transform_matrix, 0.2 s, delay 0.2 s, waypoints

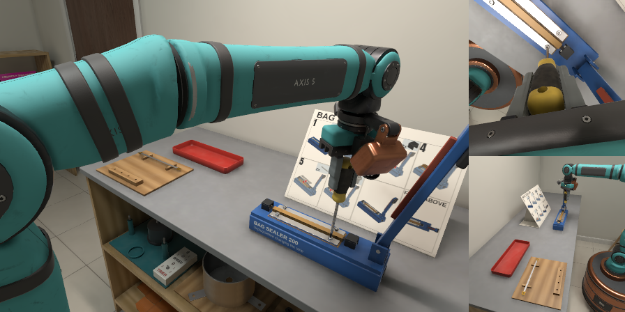R 530 -309 220, 1 1 -100, 58 -82 0, 31. Base. Camera -42 -281 518, 85 32 -42, 36 -93 2
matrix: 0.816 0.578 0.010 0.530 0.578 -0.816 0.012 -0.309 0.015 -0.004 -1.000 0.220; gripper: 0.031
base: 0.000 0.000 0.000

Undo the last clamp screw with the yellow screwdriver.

matrix: 0.255 0.967 -0.002 0.529 0.967 -0.255 0.016 -0.309 0.015 -0.006 -1.000 0.219; gripper: 0.000
base: 0.001 0.001 0.000
